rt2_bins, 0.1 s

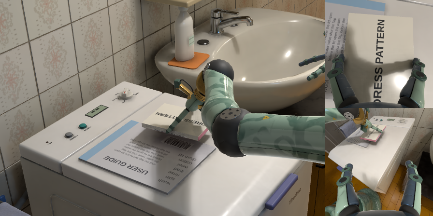R 342 -205 150, 71 53 -47, 55 -83 -11, 83, tips 0 -50 96, 0 49 97. L 566 -5 48, 58 6 -81, 11 -99 0, 83, tips 0 59 91, 0 -57 92. Camera -82 900 701, 53 -69 -49, -81 -59 -5

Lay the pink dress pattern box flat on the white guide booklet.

0 128 128 128 128 128 128 0 128 128 128 128 128 128 131 143 127 128 128 126 0 128 128 128 128 128 128
